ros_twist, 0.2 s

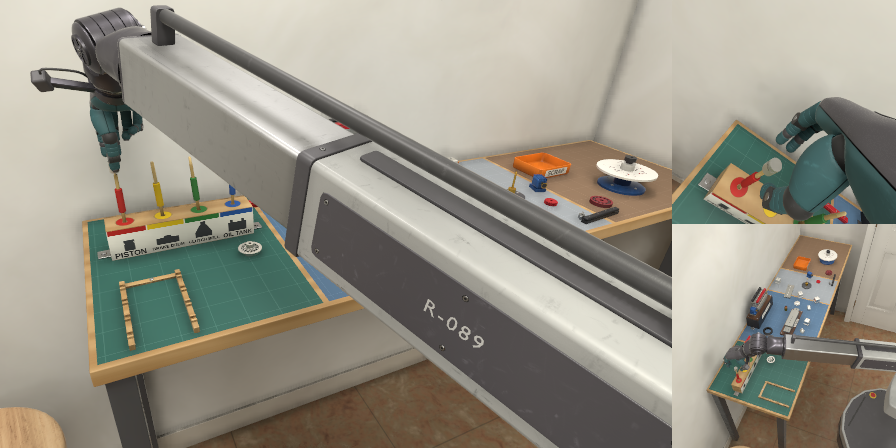R 756 499 184, 3 5 -100, 96 27 4, 47, tips 15 16 122, 24 78 123, 6 79 123, -9 32 78, -18 32 70. Base. Camera -29 282 475, 86 -18 -48, -18 -98 4

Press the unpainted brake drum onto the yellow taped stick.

twist: {linear: {x: 0.010, y: -0.070, z: 0.101}, angular: {x: -0.02, y: 0.01, z: 0.02}}
gripper: {position: 0.047}
thumb: {thumb_x: 0.000, thumb_y: 0.000, thumb_z: 0.000}
index: {index_x: 0.000, index_y: 0.000, index_z: 0.000}
middle: {middle_x: 0.000, middle_y: 0.000, middle_z: 0.000}
ring: {ring_x: 0.000, ring_y: 0.000, ring_z: 0.000}
little: {little_x: 0.000, little_y: 0.000, little_z: 0.000}
cmd_vel: {linear: {x: 0.000, y: 0.000}, angular: {z: 0.00}}
